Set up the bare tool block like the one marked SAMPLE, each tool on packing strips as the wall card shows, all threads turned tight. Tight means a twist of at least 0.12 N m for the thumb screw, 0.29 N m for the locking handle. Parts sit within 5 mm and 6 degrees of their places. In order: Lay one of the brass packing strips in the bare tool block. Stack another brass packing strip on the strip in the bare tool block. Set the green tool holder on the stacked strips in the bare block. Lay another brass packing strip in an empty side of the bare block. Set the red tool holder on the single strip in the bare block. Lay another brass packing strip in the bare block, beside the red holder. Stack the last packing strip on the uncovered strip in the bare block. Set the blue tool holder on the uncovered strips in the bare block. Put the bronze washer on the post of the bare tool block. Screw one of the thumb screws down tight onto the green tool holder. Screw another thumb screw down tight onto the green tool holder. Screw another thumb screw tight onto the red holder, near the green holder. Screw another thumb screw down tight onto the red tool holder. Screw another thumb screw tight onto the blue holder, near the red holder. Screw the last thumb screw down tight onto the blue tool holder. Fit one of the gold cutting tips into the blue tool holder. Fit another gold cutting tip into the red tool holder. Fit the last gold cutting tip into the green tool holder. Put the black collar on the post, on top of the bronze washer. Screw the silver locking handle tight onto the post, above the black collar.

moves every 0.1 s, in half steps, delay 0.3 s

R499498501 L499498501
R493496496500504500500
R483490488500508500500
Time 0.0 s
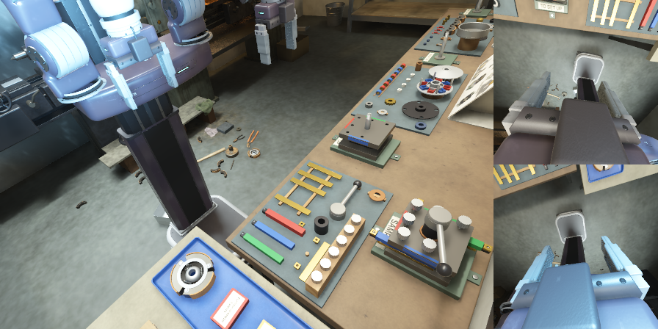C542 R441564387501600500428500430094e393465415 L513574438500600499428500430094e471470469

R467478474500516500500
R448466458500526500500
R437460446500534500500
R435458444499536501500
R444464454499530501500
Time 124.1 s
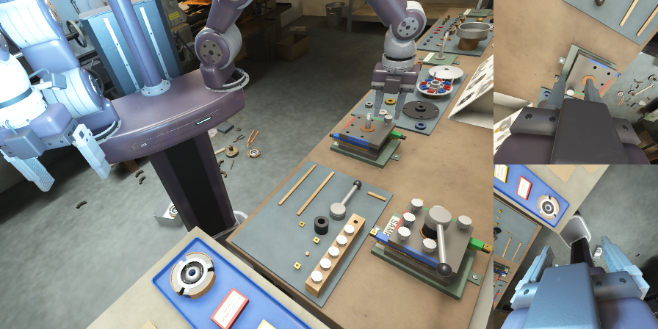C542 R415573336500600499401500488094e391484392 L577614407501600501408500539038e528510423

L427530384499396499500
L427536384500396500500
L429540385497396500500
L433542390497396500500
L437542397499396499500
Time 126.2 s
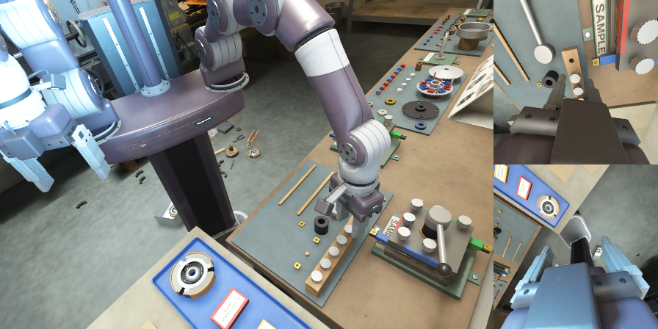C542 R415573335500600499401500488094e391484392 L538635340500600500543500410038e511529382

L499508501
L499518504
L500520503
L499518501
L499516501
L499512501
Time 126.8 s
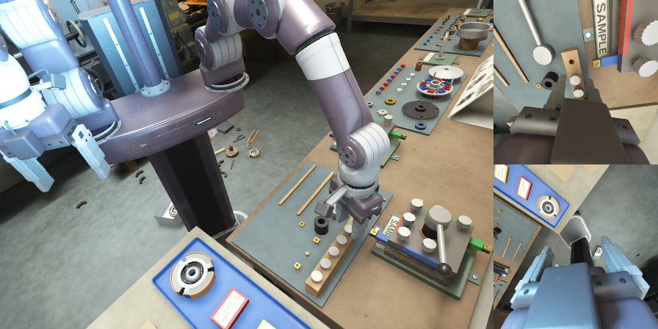C542 R415573335500600499401500488094e391484392 L538637341500600500543500410038e511530382

L500506503
L499502501500500500462
hold
hold
hold
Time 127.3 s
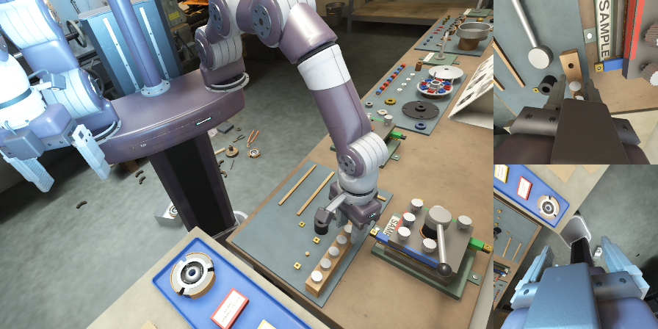C542 R415573335500600499401500488094e391484392 L538641341500600500543500410038e512533381

hold
hold
L500482503
L500464503
L499448501
L499440504500498500500
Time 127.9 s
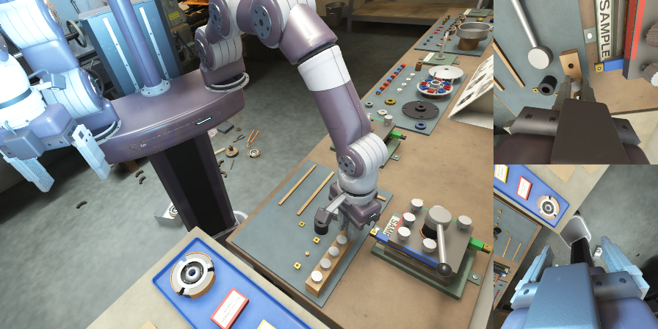C542 R415573335500600499401500488094e391484392 L538641341500600500543500410021e512534381

L505438517500488500500
L515438536500474500500
L530438568500450500500
L543438600503428500500
L553440618503414500500
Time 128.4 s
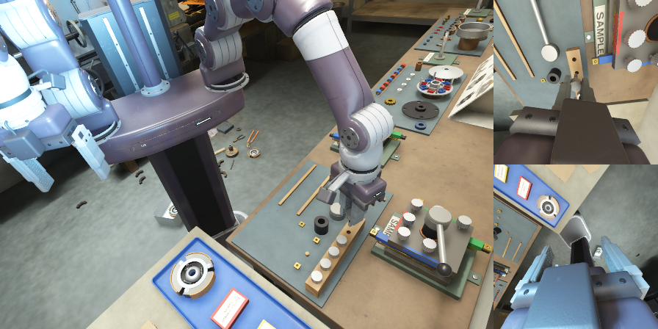C542 R415573335500600500401500488094e391484392 L539627343500600499549499413021e510524385

L557444626503408500500
L557450628503404500500
L556456627501404499500
L556462627501404499500
L557468628503404500500
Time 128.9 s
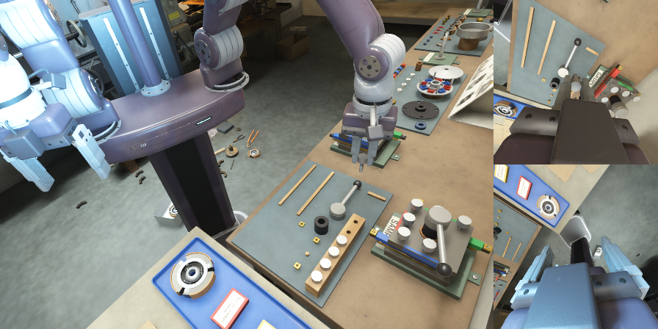C542 R415573336500600500401500488094e391484392 L552611371500600499594500466021e513508403

L557478628503404500500
L557486628503406500500
L554498623503410500500
L550510616504416499500
L542522596504428499500
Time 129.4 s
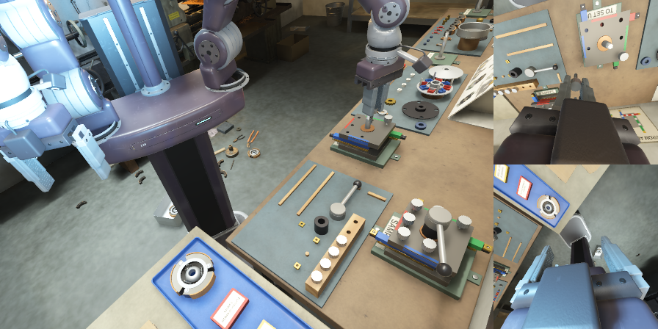C542 R415573335501600500401500488094e391484392 L567603405500600499586501552021e517501422

L532534574501444499500
L522550551501462499500
L514562531501476499500
L505564514501488499500
L500556506
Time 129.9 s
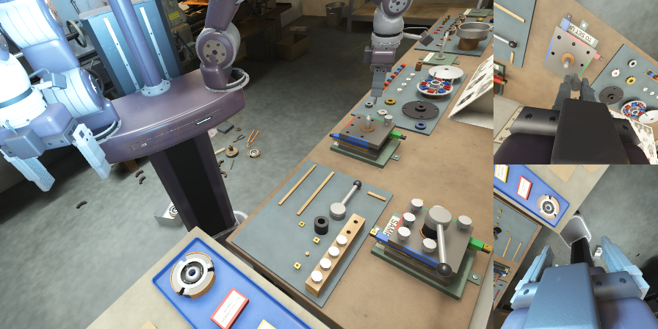C542 R415573336500600499401500488094e391484392 L578609430500600499537501593021e526505435

L497534500
L497510500
hold
hold
hold
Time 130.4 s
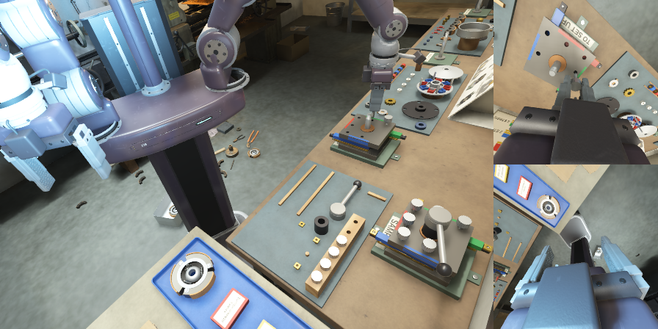C542 R416573336500600499401500488094e391484392 L580623433500600500529500596021e533514436

hold
L497504500
L497510497
L497510497
L497510500
L497508500
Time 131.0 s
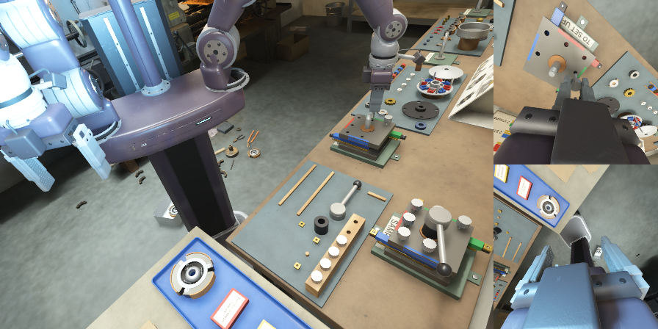C542 R415573336500600499401500488094e391484392 L580623433500600500529500596021e533514436

L497508500
hold
hold
hold
hold
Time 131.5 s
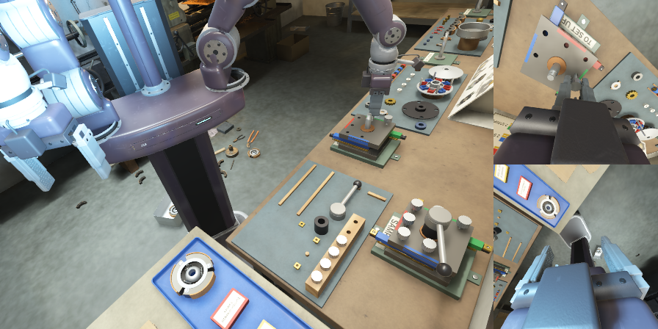C542 R415573336500600499401500488094e391484392 L580626433500600500529500596021e534516436

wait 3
L496506501
L496514501
L497514500
L497508500500508500500
L497502500500550500500
L497500500499594499500
L497500500499616499500
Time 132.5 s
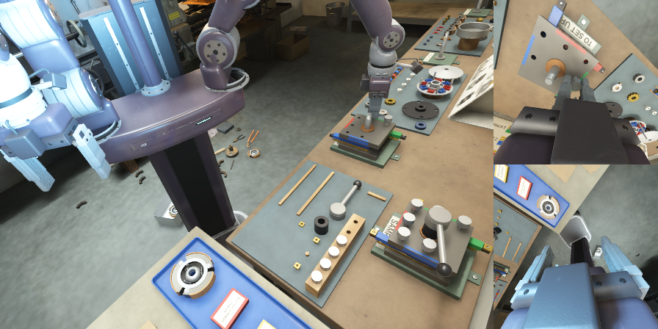C542 R415573336500600499401500488094e391484392 L579629433500600500529500596021e535518436

L497500500500620500500
L497500500499622501500
L497500500499622501500
L497500500499620501500
L497500500499620501500
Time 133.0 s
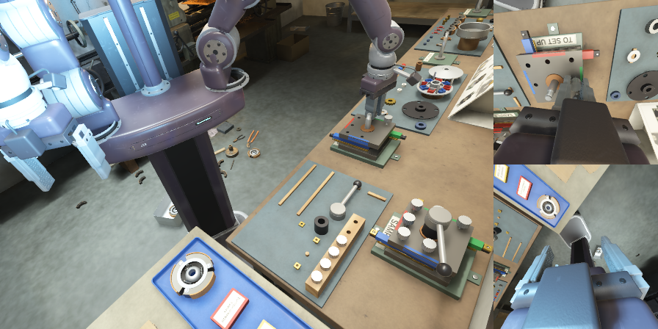C542 R415573336500600499401500488094e391484392 L579629433500600500589500545021e535518436

L497500500499620501500
L497500500499620501500
L497500500499620501500
L497500500499620501500
L499500499499620501500
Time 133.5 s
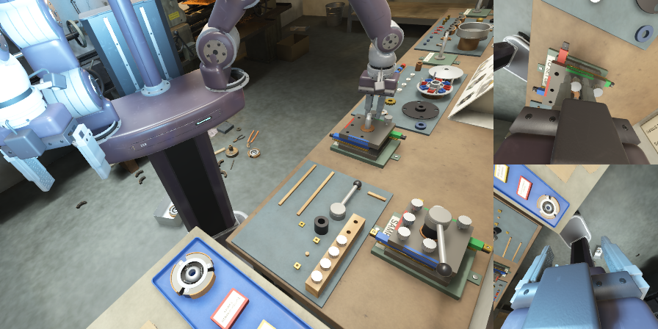C542 R415573336500600499401500488094e391484392 L579630433500600500579500439021e535518436

L499500499499622501500
L499500499499622501500
L499500499500620500500
L499500499497620500500
L499500499499620501500
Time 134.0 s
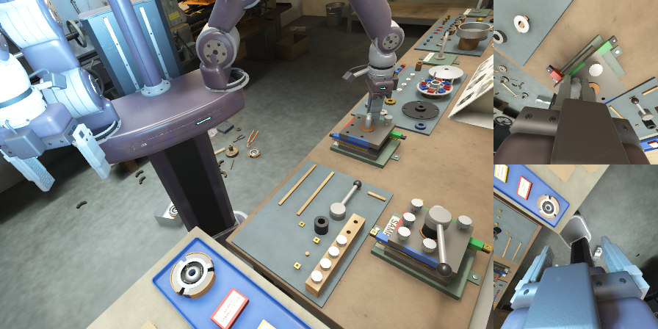C542 R415573336500600499401500488094e391484392 L579630433500600500468500405021e535519436

L497500500500620500500
L497500500499622501500
L499500499499622501500
L499500499497620500500
L499500499497620500500
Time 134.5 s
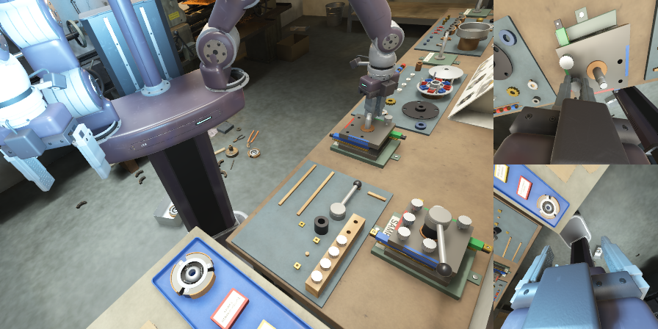C542 R415573336500600499401500488094e391484392 L579630433500600500403500476021e535518436

L497500500500620500500
L497500500500620500500
L499500499499612501510
L499500499499572501506
L499500499499526499500
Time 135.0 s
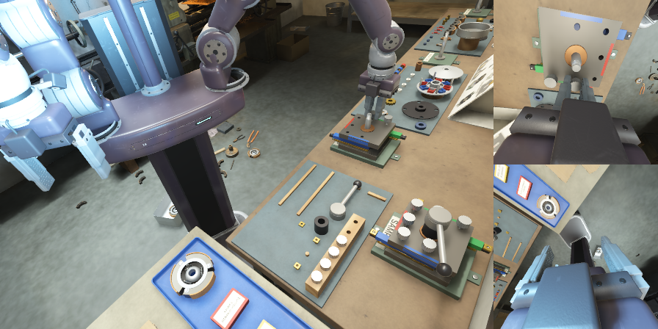C542 R415573336500600499401500488094e391484392 L579630433500600500437500577021e535519436

L497498500
hold
L497496500500500500500
hold
hold
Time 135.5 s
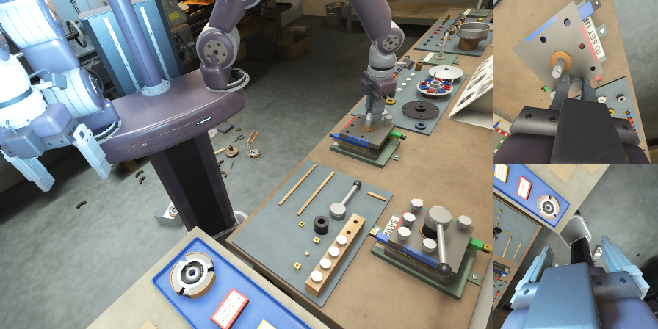C542 R416573336500600499401500488094e391484392 L579630433500600500486500599027e535519436

hold
L497496500500450500500
L496496501500400500500
L497496503501380499500
L499498501501380499500
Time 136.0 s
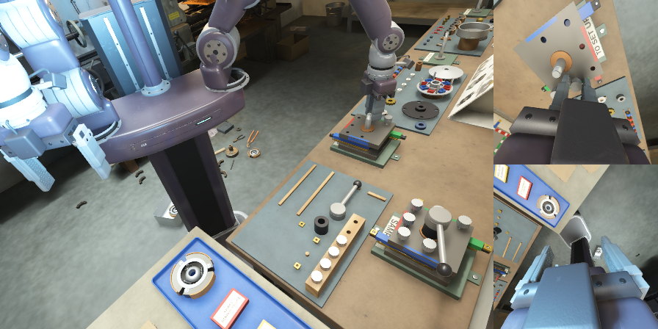C542 R415573336500600499401500488094e391484392 L579630433500600500482500598027e535519436

L497498500500380500500
L497498500501380501500
L497498500501380501500
L497498500501380499500
L497498500501378499500
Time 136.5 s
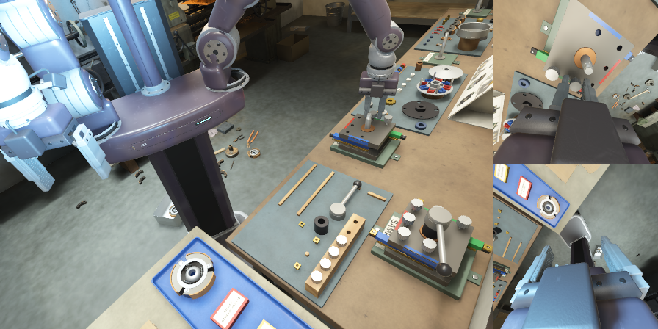C542 R415573336500600499401500488094e391484392 L579630433500600500404500528027e535518436

Re500502500 L497496500500380500500e507496499
L497498500500380500500
L499498501500380500500
L497498500500380500500
L497498500501380499500
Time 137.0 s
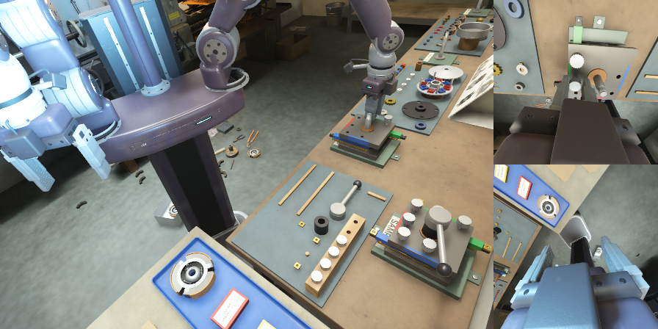C542 R415573336500600500401500488094e391484392 L579629433500600500433500426027e536518436

L497498500503380500500
L497498500500378500500
L497498500500378500500
L499496501500380500500
L499496501501380499500
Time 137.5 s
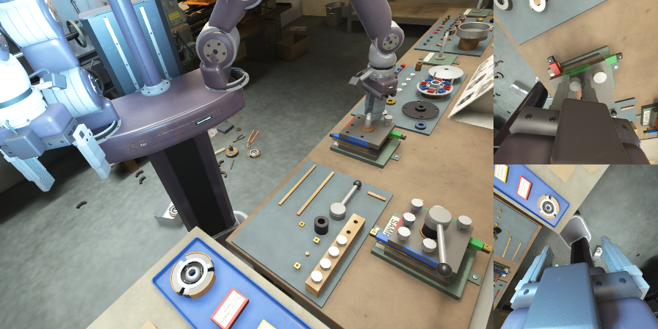C542 R415573336500600499401500488094e391484392 L579630433500600500548500413027e536518436

L497498500501380499500
L497498500501380499500
L499498499501380499500
L499498499500380500500
L497498500500380500500
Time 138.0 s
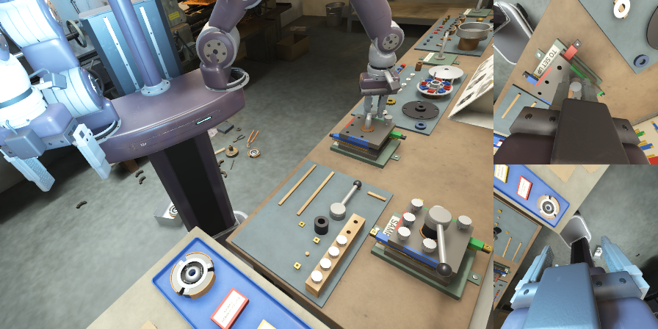C542 R415573336500600499401500488094e391484392 L579630433500600500600500494027e536518436

L499496501501380499500
L497496500501388499473
L497498500500430500500
L497498500500474500500
hold
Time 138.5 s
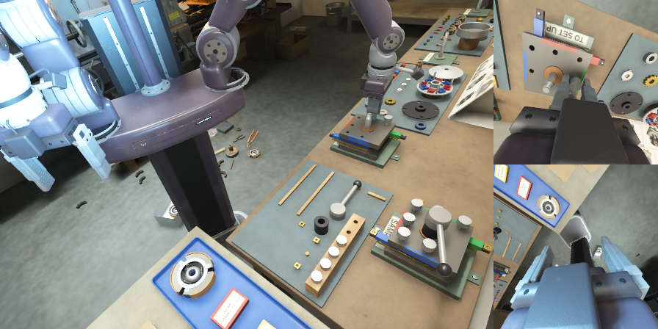C542 R415573336500600499401500488094e391484392 L580630433500600500549500587027e536518436

L497498500500508500500
L497498500500550500500
L497498500500596500500
L497498500500616500500
L497498500499620501500
